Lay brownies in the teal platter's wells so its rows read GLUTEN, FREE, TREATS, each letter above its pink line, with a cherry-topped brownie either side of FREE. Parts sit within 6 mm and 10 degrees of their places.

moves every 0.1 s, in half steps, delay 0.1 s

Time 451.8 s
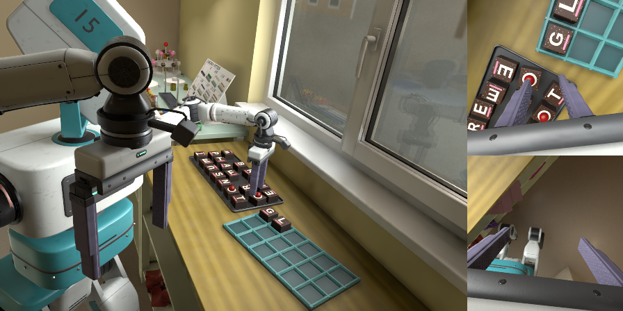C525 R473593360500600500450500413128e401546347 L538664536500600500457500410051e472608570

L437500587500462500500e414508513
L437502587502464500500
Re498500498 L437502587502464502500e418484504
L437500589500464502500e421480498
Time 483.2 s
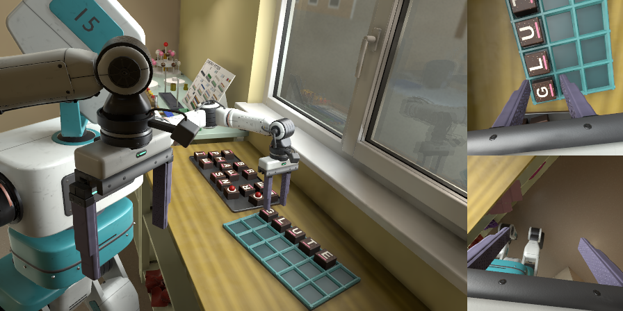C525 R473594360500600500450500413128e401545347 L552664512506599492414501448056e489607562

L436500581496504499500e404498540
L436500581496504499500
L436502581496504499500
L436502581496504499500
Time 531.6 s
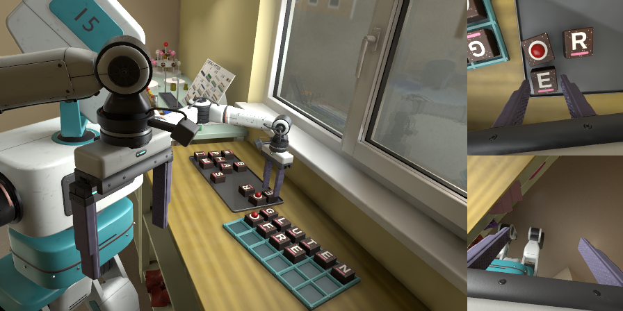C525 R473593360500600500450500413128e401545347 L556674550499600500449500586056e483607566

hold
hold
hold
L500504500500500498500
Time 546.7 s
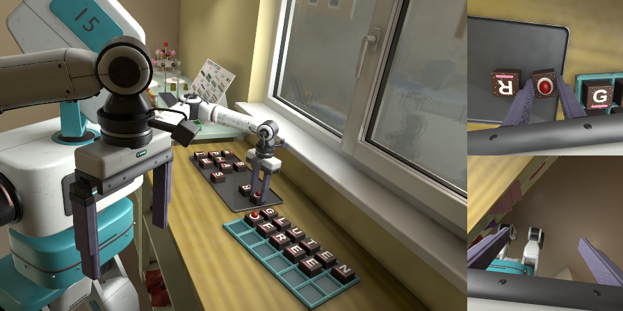C525 R473594360500600500450500413128e401545347 L544676542500600500565500424040e474605569

L504462489
L511468476
L519478455500502500500
L528486434
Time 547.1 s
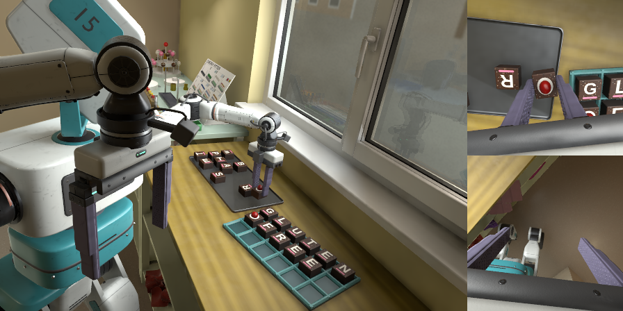C525 R473593360500600500450500413128e401545347 L545669539500600500565500424040e475605569

L536494415500502502500
L540500404500502502500
L541500400500502500500
L541500400
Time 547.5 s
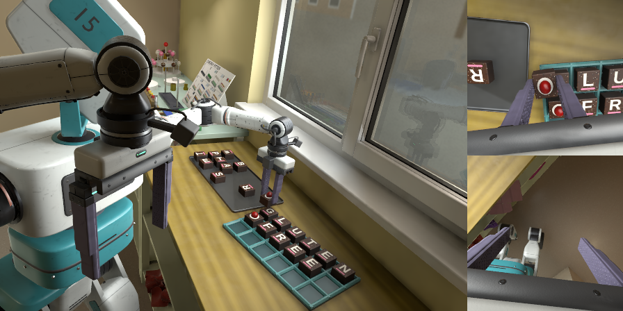C525 R473593360500600500450500413128e401545347 L552667522499600500564500423040e489607562

L542500403498504500500
L542500403e568504438
L543500401500502498500e567498430
L543498401500502498500
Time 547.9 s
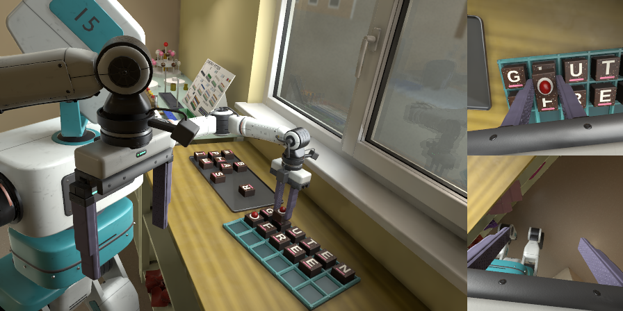C525 R473593360500600500450500413128e401545347 L561667500499600500562500422040e505609549

L541498400
L541498400498502500500
L543500401
L543500401500504498500
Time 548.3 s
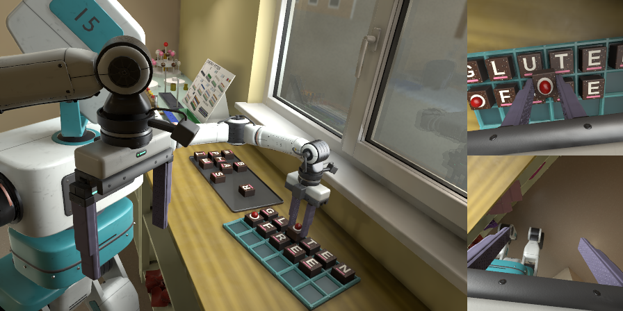C525 R473593360500600500450500413128e401545347 L570667478499600500561501421040e518609531

L540500402
L540500404498502498500
L538502412498502498500
L535504421
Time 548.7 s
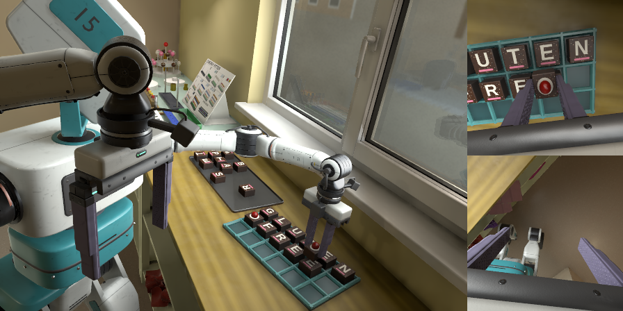C525 R473594360500600500450500413128e401545347 L579667457499600500560501420040e526609508

L527506440500502498500
L521508457
L513506476
L507504487
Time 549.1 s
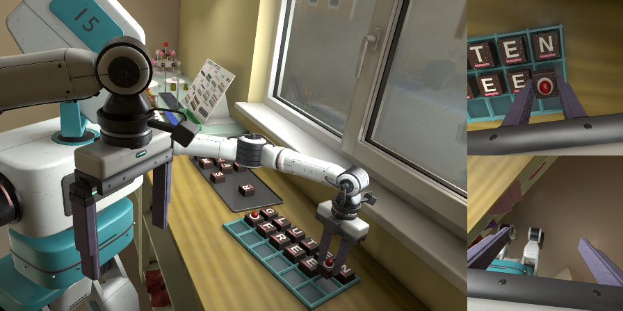C525 R473594360500600500450500413128e401545347 L585668443499600500559501419040e526608489

hold
hold
hold
hold
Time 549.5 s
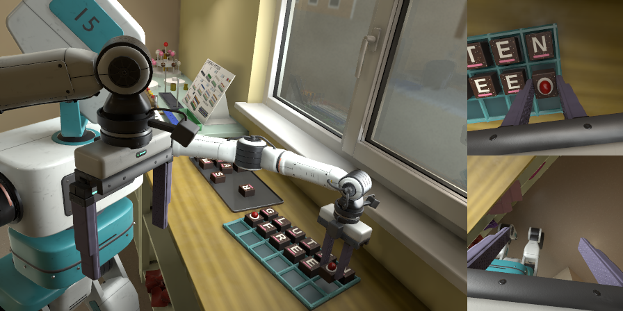C525 R473594360500600500450500413128e401545347 L586669441500600500559500419040e526608487

L500510500500502500500
L500522502
L500532502
L500536500
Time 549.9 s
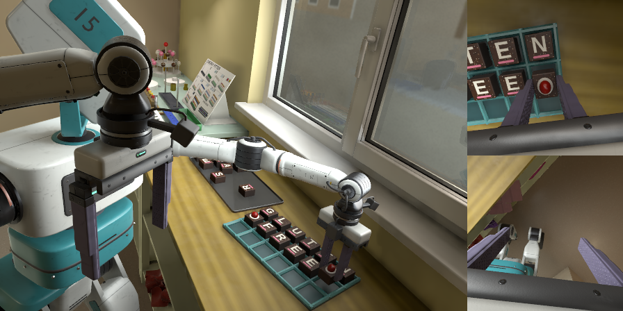C525 R473594360500600500450500413128e401545347 L586671442500600500558500418040e526609487

L500528500
L500516500498500500511
L500508500
L500502500500500500500
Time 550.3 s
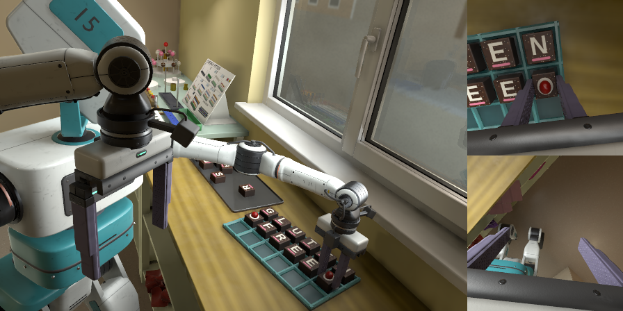C525 R473594360500600500450500413128e401545347 L586677442500600500558500418040e526612488

hold
hold
hold
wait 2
L500490500
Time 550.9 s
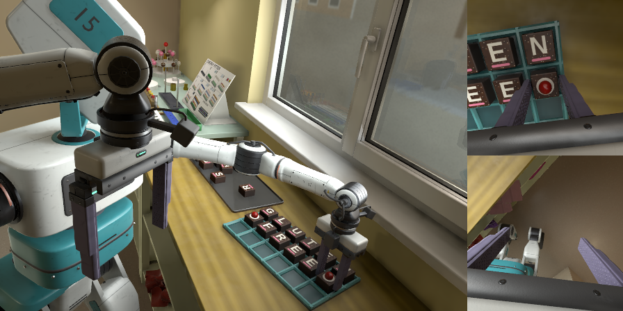C525 R473594360500600500450500413128e401545347 L586678442500600500558500418051e526612488

L500478500
L498464502
L494454507500498500503
L489454524500494500500
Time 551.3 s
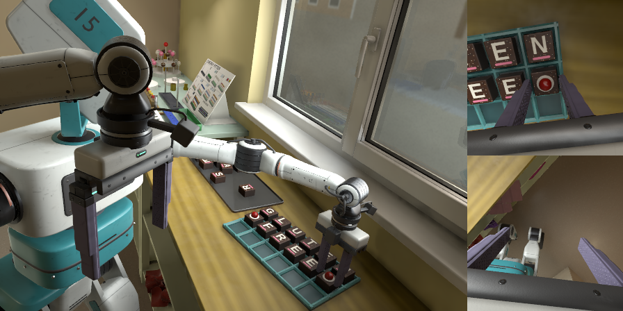C525 R473594360500600500450500413128e401545347 L585672442500600500558500418051e526609489

L481462545500488500500
L470474567500484500500
L460484584500482502500
L456494593500480502500
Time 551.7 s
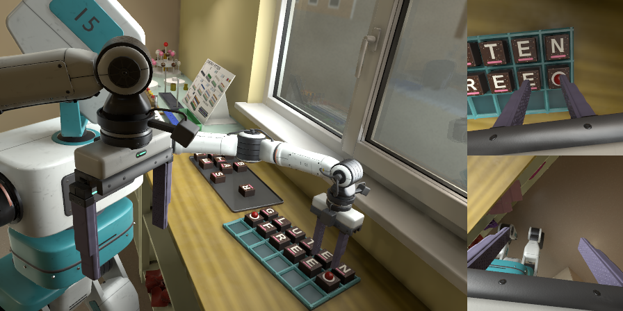C525 R473594360500600500450500413128e401545347 L582665451501600500564499423054e526607502

L456498597500480502500
L453502599502480502500
L453502599502480502500
L454502597500480502500
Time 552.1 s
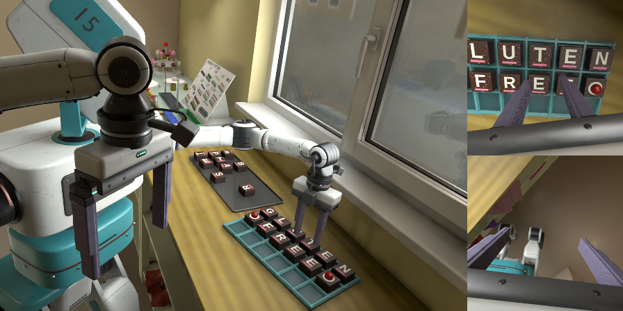C525 R473594360500600500450500413128e401545347 L572664472501600500575499434054e521609526

L454502597500482502500
L454500597500482502500
L456500597502480502500
L456500597502480502500
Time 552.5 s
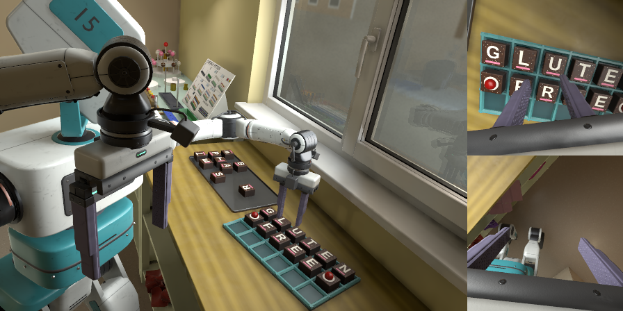C525 R473594360500600500450500413128e401545347 L562664493501600499584499445054e509609545

L456500597500480502500
L454500597500480502500
L454502597502482502500
L456500597502482500500
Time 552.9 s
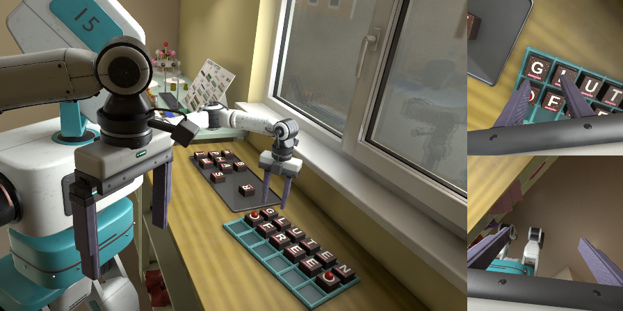C525 R473594360500600500450500413128e401545347 L552664514501600499591499459054e493607560

L456500597500480500500e422496541
L456500597500480502500
L456500595500480502500
L456500597502480500500
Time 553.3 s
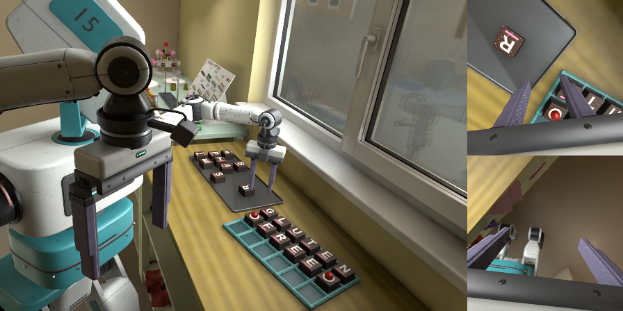C525 R473594360500600500450500413128e401545347 L542664535501600499596499472054e475606569

L456500597502482500500
L456500597500482500500e436500511
L456500597500480500500e439504508
L456500597502480500500e444500505
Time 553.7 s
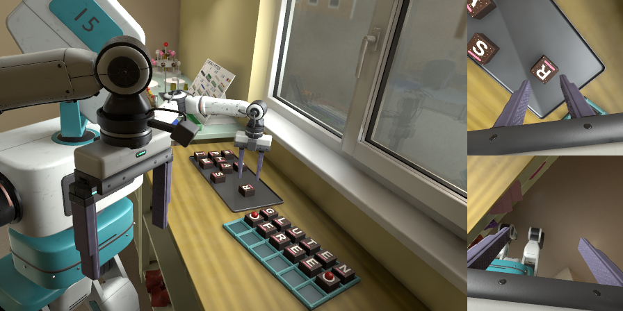C525 R473593360500600500450500413128e401545347 L532664556500600500599499486054e459605572

L456500597502480500500e451498502
L456500597502480500500e455500501
L456500597500480500500
L456502597500482500500
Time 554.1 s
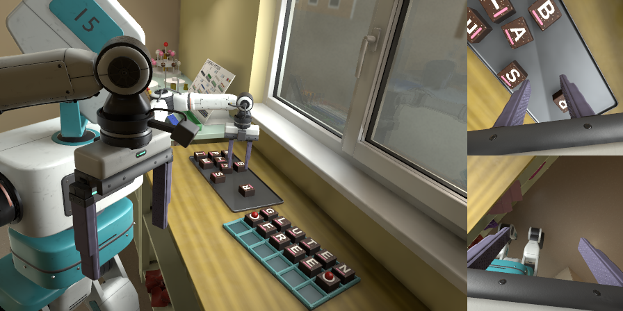C525 R473593360500600500450500413128e401545347 L523664578501600500600499502054e448605573

L456502595502482500500
L457504591502480500500e486500499
L460510586502480500500e494504501
Re502502500 L467518573502480500500e498506500
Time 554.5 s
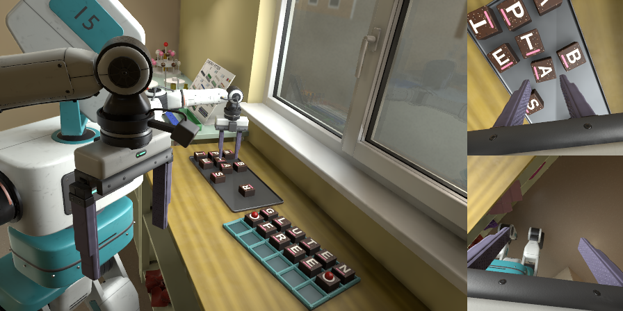C525 R473594360500600500450500413128e401545347 L513664598500600500599500516054e442604573

L474526558502482500500
L482532539502484500500
L491532523502488500500
L496530511502492500500
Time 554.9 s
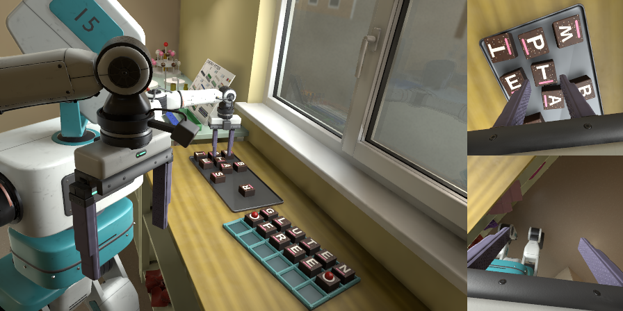C525 R473594360500600500450500413128e401545347 L507670611500600500596500530054e442606573

L499524504
L500516500500498500500
L500508498
L500504498
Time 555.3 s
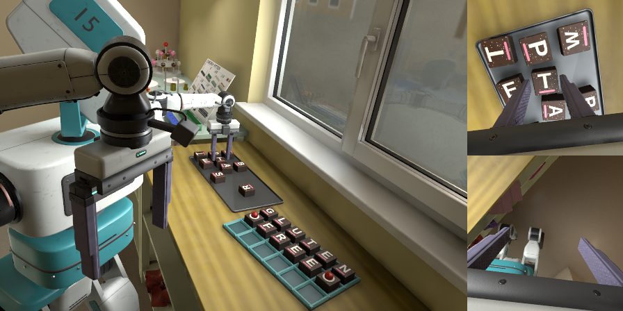C525 R473593360500600500450500413128e401545347 L506675613500600500594500533054e442607573

hold
hold
hold
L502506502
L502512502500498500494
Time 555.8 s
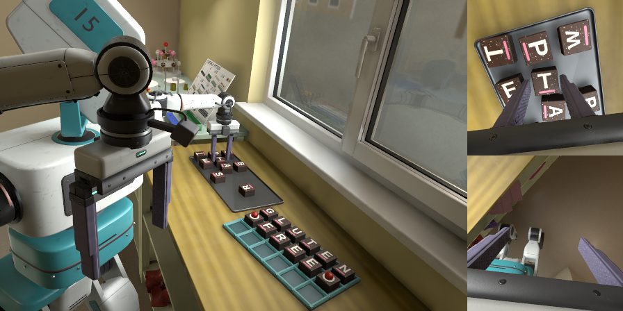C525 R473594360500600500450500413128e401545347 L506676612500600500594500534054e442607573

L502512500
L502508500
L500506500
hold
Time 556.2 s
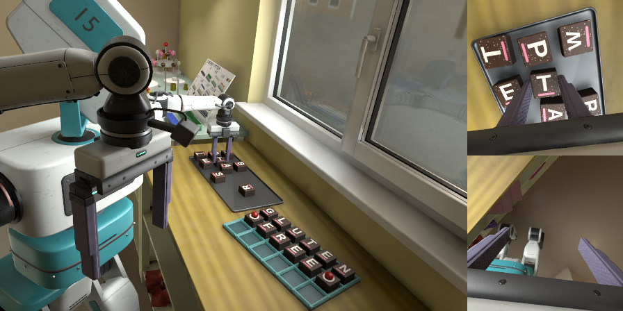C525 R473594360500600500450500413128e401545347 L507678613500600500594500534048e443608573

L500500500
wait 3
L500500500500500500497
L500500500500500500496
hold
hold
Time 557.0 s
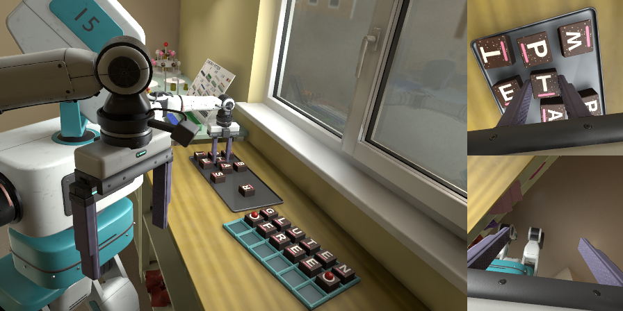C525 R473594360500600500450500413128e401545347 L507678613500600500594500534047e443608573

hold
hold
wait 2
L500490500
L500478500
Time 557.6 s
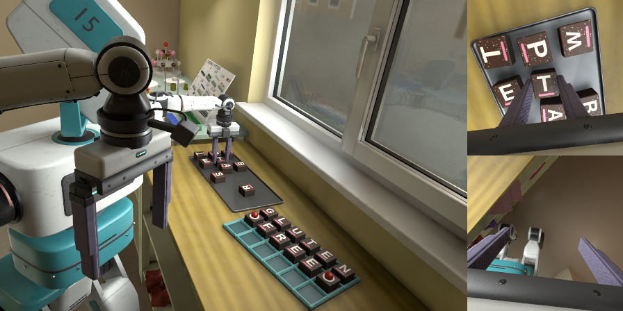C525 R473594360500600500450500413128e401545347 L507678613500600500594500534045e443608573

L500460500e500496500
L500448498500502500500e502492500
L500450490500506500500
L503460476500510500500
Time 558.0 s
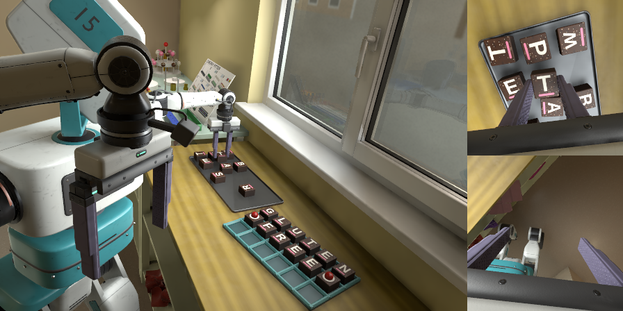C525 R473593360500600500450500413128e401545347 L507670613500600500594500534045e443606573

L508472453500516500500
L512482431500524500500
L514492413500530502500
L514498401498530502500e484502497
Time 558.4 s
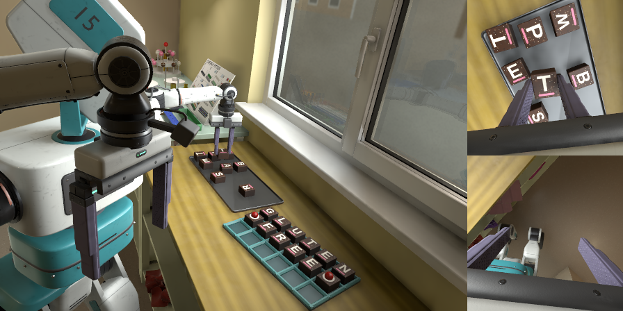C525 R473594360500600500450500413128e401545347 L508664603500600501598500522045e439604573

Re500504500 L515500397498530500500e490508498
L517500397498530500500e500506500
L519500398498532500500e510504502
L517500395498532500500e514506503
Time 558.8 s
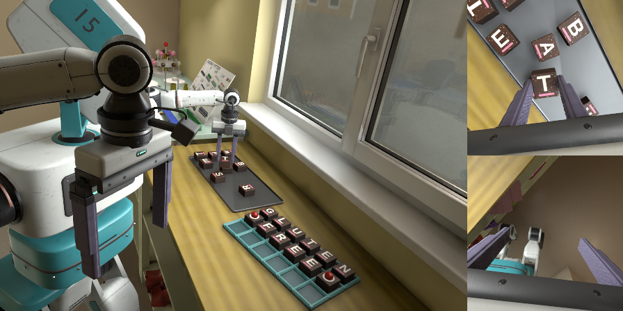C525 R473593360500600500450500413128e401546347 L512663581500600501600500499045e437604572

L517498395498530500500e524502503
L515502397498530502500e534502503
L517500397498530502500e538500504
L517498397498530500500e544502503
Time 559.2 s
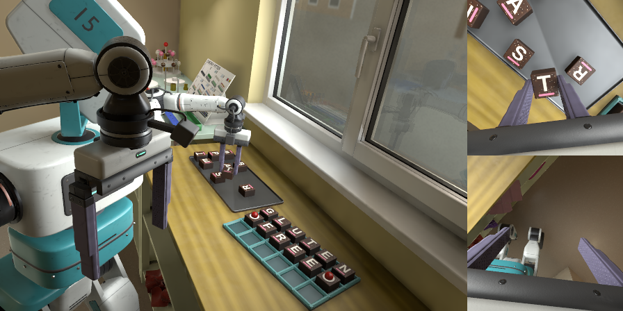C525 R473594360500600500450500413128e401545347 L515664559500600500597500476045e442605573

L517500397498530500500e555502501
L517500397498532500500e566502497
L517500397498532500500e571500494
L515500399500530500500e580504490
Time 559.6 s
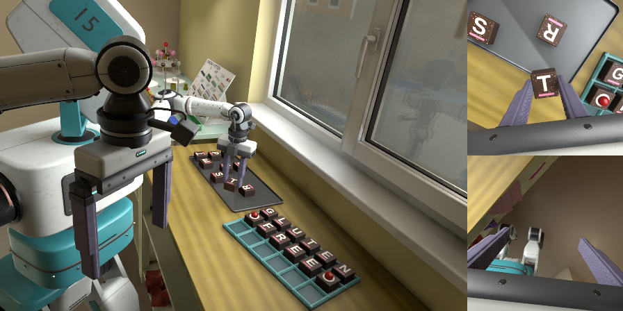C525 R473593360500600500450500413128e401545347 L519663536500600500589500454045e454605573

L515502399500530500500
L517506399498530500500
L515512409498530502500
L514516421498530500500
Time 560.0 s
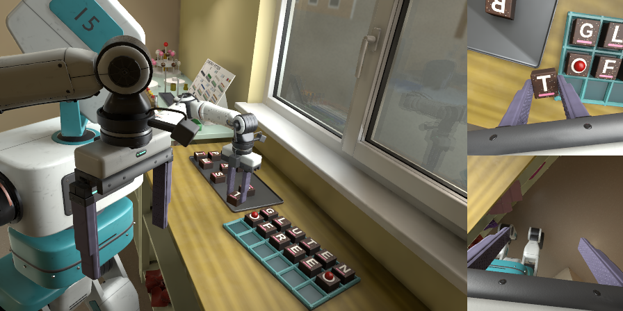C525 R473593360500600500450500413128e401545347 L522664514500600500576500435045e473606569

L511518437498528500500
L507518455500522500500
L506512473500514500500
L503508486498508500500
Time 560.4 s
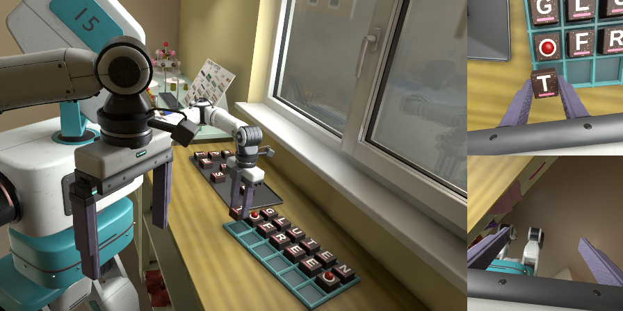C525 R473594360500600500450500413128e401545347 L525668500500600501561501421045e486607564

hold
hold
hold
hold
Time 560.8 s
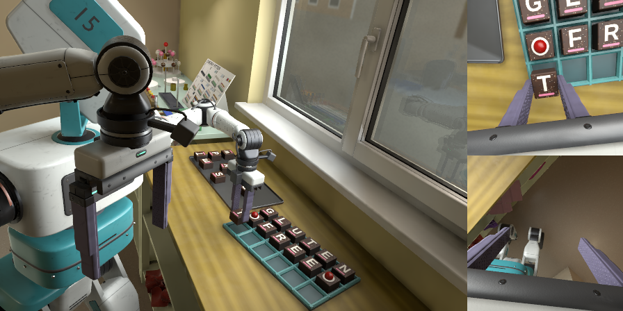C525 R473593360500600500450500413128e401545347 L525669498500600500558500418045e487607563

L500510500
L500522500
L502530500500498500500
L502532500
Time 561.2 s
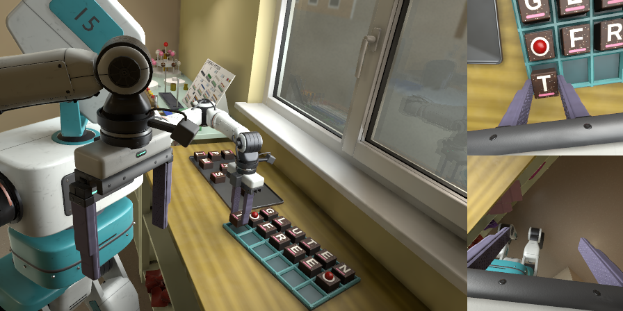C525 R473594360500600500450500413128e401545347 L525672498500600500558500419045e487607563

L500528500
L500516500500500498506
L500508500
L500502500
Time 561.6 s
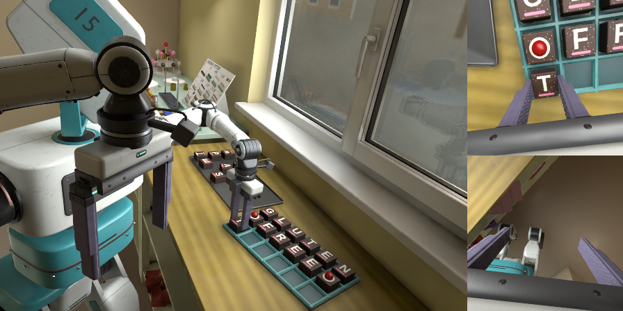C525 R473594360500600500450500413128e401545347 L525677498500600500559500419045e487607563

hold
hold
hold
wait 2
L500490500
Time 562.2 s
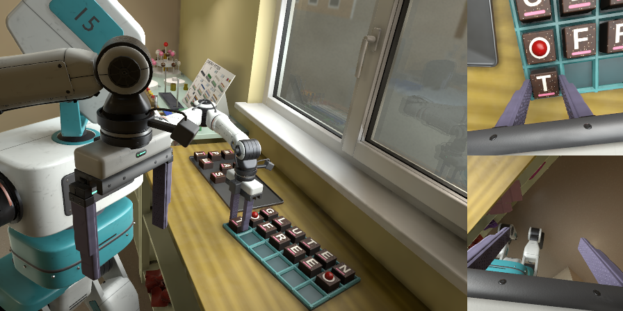C525 R473594360500600500450500413128e401545347 L525677498500600500559500419051e487607563

L500480500
L499464504
L500454508500500500505
L505454526502502500500
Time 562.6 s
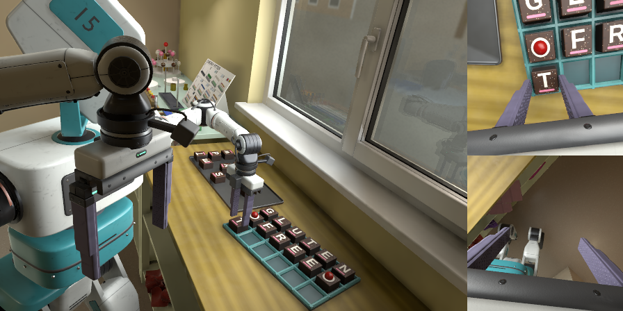C525 R473594360500600500450500413128e401545347 L525672499501600500559500419051e487607563

L507464546
L510474571500504502500
L514484591e439500528
L516494601500504500500e438504524
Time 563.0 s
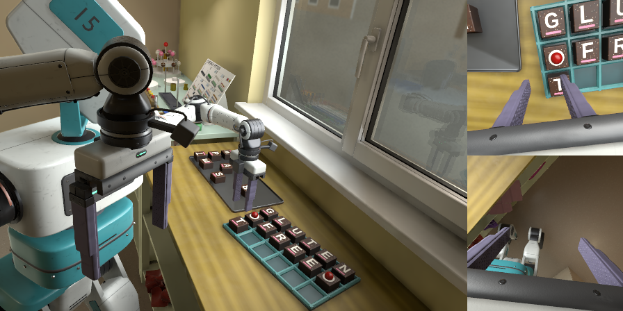C525 R473594360500600500450500413128e401545347 L527664511500600500557500418056e480605567

L516500603500506500500
L515500605
L516500603502504498500
L516504599502504498500
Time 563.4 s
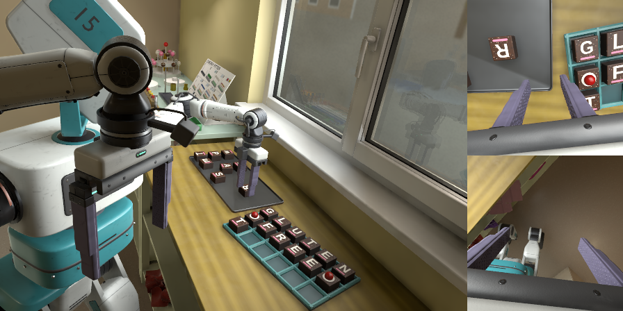C525 R473594360500600500450500413128e401545347 L530664533499600499554500416056e467605571

L516510593502504500500e476504505
L513520578502506500500
L510528561
L506532542502504498500
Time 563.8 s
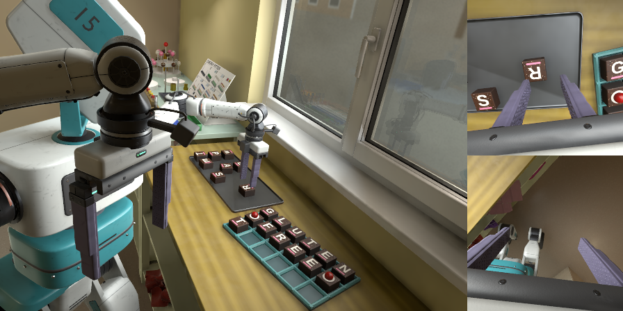C525 R473593360500600500450500413128e401545347 L533667552499600500551500414056e462605572

L503532525
L502530511
L502524502500500500500
L500516500
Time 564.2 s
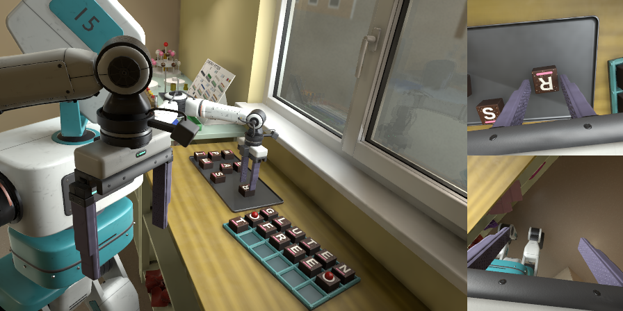C525 R473593360500600500450500413128e401545347 L534674557500600500550500413056e460605572

L500510500
hold
hold
hold
L500506498
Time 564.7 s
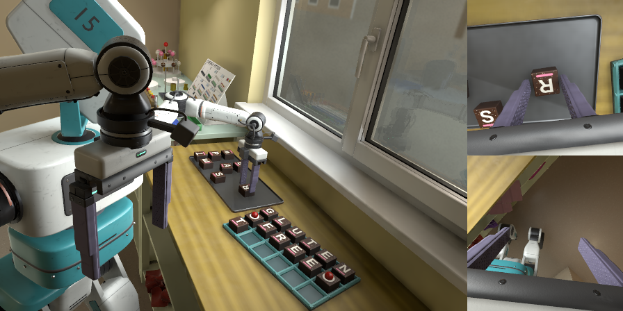C525 R473594360500600500450500413128e401545347 L534676557500600500550500413056e461605572

L500510498500502500493
L500512498
L500510500
hold
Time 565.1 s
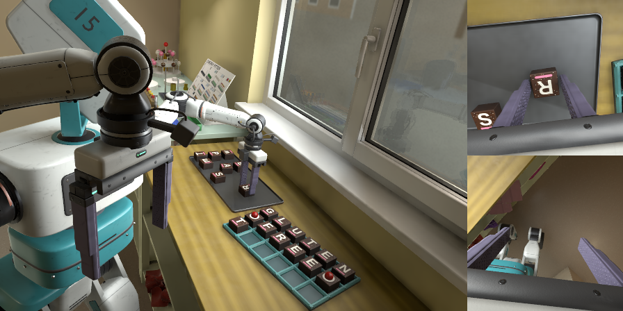C525 R473594360500600500450500413128e401545347 L534678556500600500549500413050e461605572

hold
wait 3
L500500500498500500497
L500500500498500500496
hold
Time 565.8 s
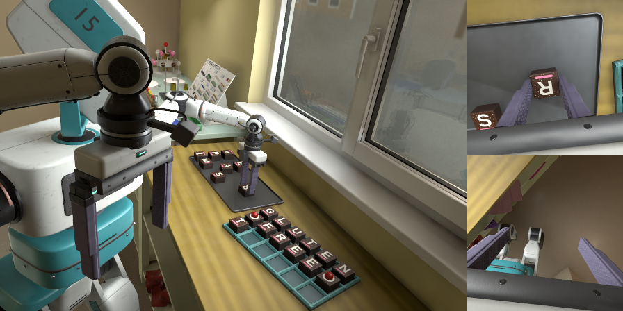C525 R473594360500600500450500413128e401545347 L534678557500600500549500413049e461605572

hold
hold
hold
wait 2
L500490498
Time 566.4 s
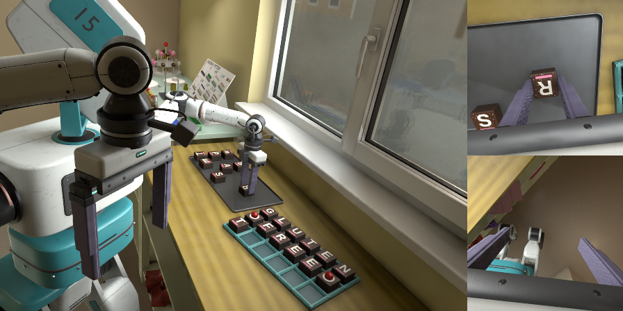C525 R473594360500600500450500413128e401545347 L534678557500600499549500413045e461605572

L500478500502500500500
L500460500
L500448500e500502500
L499450496500504500500e500504500
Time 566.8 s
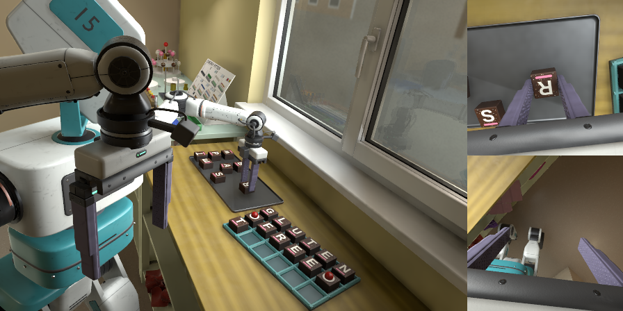C525 R473594360500600500450500413128e401545347 L534673557500600500549500413045e461604572

L500460492500512500500e506506499
L501472486500522500500
L502484480500530500500
L500492471500536500500
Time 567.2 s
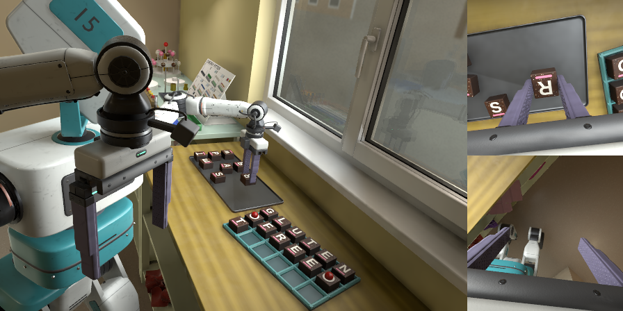C525 R473593360500600500450500413128e401545347 L534664555500600500541500409045e461605572

L501498467500538500500
L501500467500538500500
L501500467500538500500
L501500467500538500500
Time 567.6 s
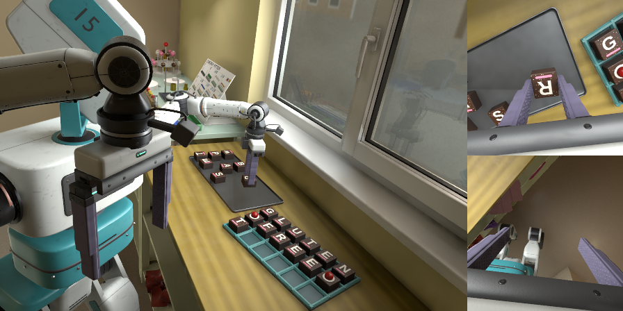C525 R473594360500600500450500413128e401545347 L534663548500600500514500401045e463605572

L501500467500536500500
L499500467500538500500
L499500467500538500500
L501500467498538500500e515508497
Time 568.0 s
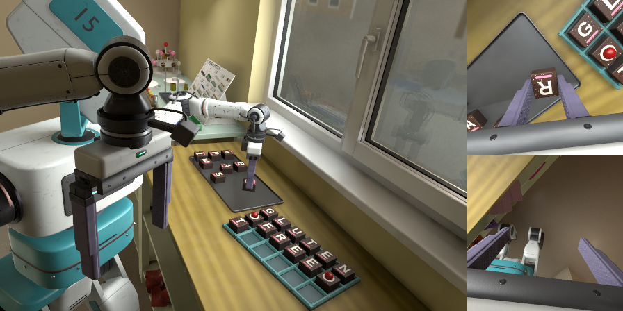C525 R473594360500600500450500413128e401545347 L534663541500600501485501401045e466605571

L501500467498536500500
L500498469500536500500
L498498469500538500500
L499500467500538500500
